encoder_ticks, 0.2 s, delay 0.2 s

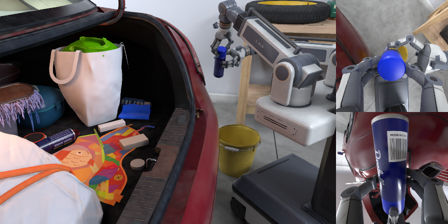R joints -7 85 61 79 -77 159, 552 123 780, 10 97 -20, -95 4 -31, 48, tips 0 -32 145, 12 33 146, -12 33 147. L joints 2 116 27 12 -97 89, 533 134 834, 32 -20 -92, -7 -98 19, 44, tips 0 31 145, 12 -31 146, -12 -29 146. Torso joints 357. Camera -618 1126 1193, 78 -45 -43, -51 -86 -2
1973,3020,61,2951,1175,3861,48,0,-32,145,12,33,146,-12,33,147,2069,3364,27,2188,949,3063,44,0,31,145,12,-31,146,-12,-29,146,357

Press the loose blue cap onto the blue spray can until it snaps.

1973,3022,60,2954,1175,3861,33,0,-3,134,12,9,140,-12,9,140,2072,3373,28,2189,939,3064,28,0,4,136,12,-10,141,-12,-9,141,357
